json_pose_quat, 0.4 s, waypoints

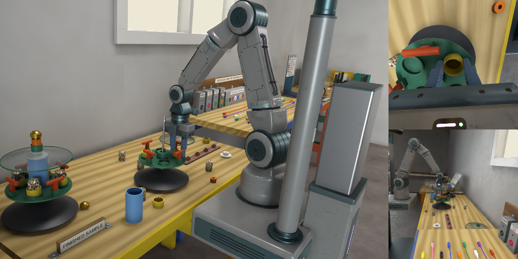R 427 -29 120, 0 0 -100, -100 -5 0, 36. Base. Camera -296 884 570, 56 -78 -29, -80 -60 7
{"arm": {"position": [0.427, -0.029, 0.120], "rotation": [0.001, 0.725, -0.689, 0.002], "gripper": 0.036}, "base": [0.000, 0.000, 0.000]}

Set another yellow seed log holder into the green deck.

{"arm": {"position": [0.427, -0.029, 0.123], "gripper": 0.051}}
